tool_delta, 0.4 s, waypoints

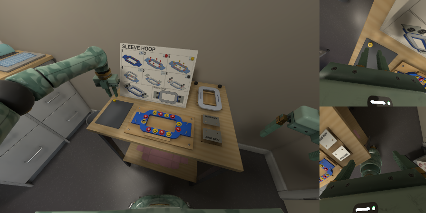R 387 315 129, 0 100 0, 81 0 -58, 110. L -265 410 453, 0 100 0, 100 0 0, 24. Base. Head -1 48. Camera 472, 0 75 66, 100 0 0

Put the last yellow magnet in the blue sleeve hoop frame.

R500500500 L504491517500500500500
